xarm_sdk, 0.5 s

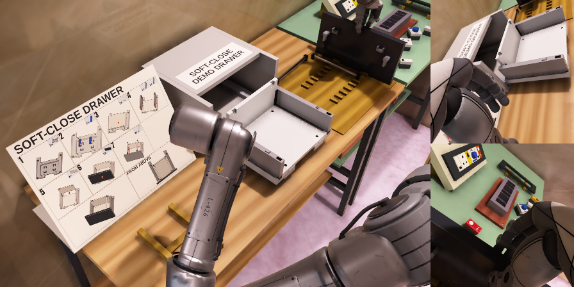R 601 -697 167, -1 0 -100, -1 -100 0, 20, tips 16 33 134, 26 69 135, 7 69 135, -11 44 71. L 504 192 263, 0 0 -100, -56 83 0, 46, tips 13 -20 134, 25 -82 136, 6 -82 135, -11 -82 131. Base. Camera 66 667 976, 47 -52 -71, -74 -67 0
right.set_servo_cartesian([600.9, -697.2, 166.7, -179.8, 0.4, -0.7])
right.set_gripper_position(161)
right.move_thumb(15.7, 33.0, 134.2)
right.move_index(26.0, 69.1, 135.2)
right.move_middle(7.1, 68.6, 135.1)
right.move_ring(-10.8, 44.0, 71.0)
left.set_servo_cartesian([503.8, 192.3, 262.8, -179.8, 0.0, -145.7])
left.set_gripper_position(378)
left.move_thumb(13.5, -19.7, 134.3)
left.move_index(24.7, -82.0, 135.6)
left.move_middle(6.3, -81.9, 135.3)
left.move_ring(-11.2, -82.4, 131.3)
base.move(0.0, 0.0, 0.0)

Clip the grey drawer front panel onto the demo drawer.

right.set_servo_cartesian([600.9, -697.0, 165.3, -179.9, 0.2, -0.6])
right.set_gripper_position(3)
right.move_thumb(17.3, 49.9, 129.1)
right.move_index(24.7, 59.6, 133.2)
right.move_middle(6.0, 59.3, 132.1)
right.move_ring(-10.8, 43.9, 69.0)
left.set_servo_cartesian([502.9, 192.5, 263.1, -179.8, 0.0, -145.7])
left.move_thumb(13.8, -19.5, 134.3)
left.move_index(24.7, -82.4, 135.6)
left.move_ring(-11.2, -82.2, 131.3)
base.move(0.0, 0.1, 0.0)
